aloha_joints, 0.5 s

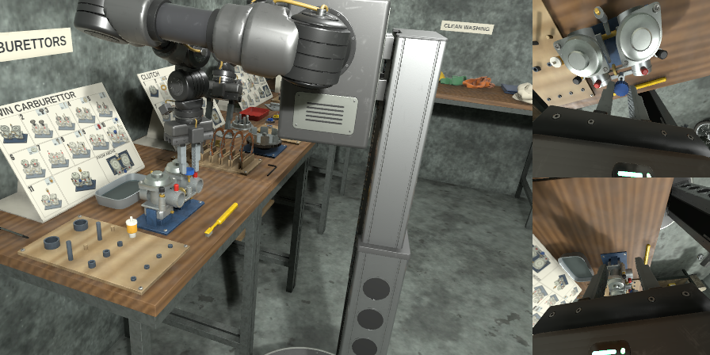R joints 93 50 -100 137 -63 -3 86, 378 -204 1048, 0 34 -94, -100 0 0, 48. L joints 97 0 -110 117 -69 -3 166, 376 25 999, 0 1 -100, -63 -78 0, 24. Torso joints 852. Base. Camera -10 989 1428, 18 -90 -40, -97 -22 6
[1.688, -0.001, -1.927, 2.035, -1.204, -0.045, 2.899, 0.22, 1.631, 0.867, -1.751, 2.386, -1.102, -0.051, 1.494, 0.44, 0.852, 0.000, 0.000, 0.000]

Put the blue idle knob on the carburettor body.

[1.644, -0.002, -1.953, 2.013, -1.191, -0.094, 2.877, 0.00, 1.630, 0.866, -1.751, 2.386, -1.102, -0.051, 1.494, 0.44, 0.852, 0.000, 0.000, 0.000]
